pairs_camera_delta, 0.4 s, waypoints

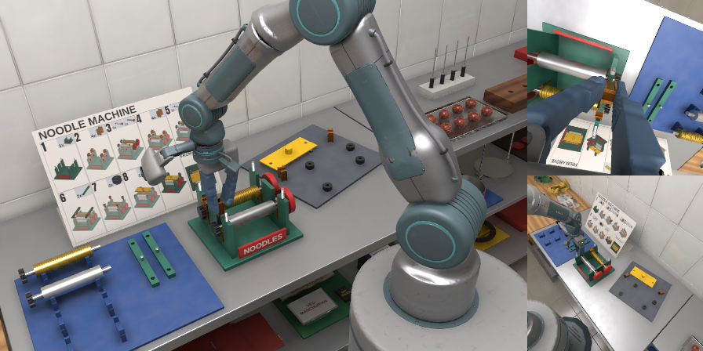R -107 67 1272, 6 82 57, -86 33 -39, 16. Base. Camera 928, -5 -82 -57

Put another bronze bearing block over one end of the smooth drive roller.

position x=+1 y=-1 z=+1 grip=-16 | base forward=+0 left=+0 turn_left=+0.0
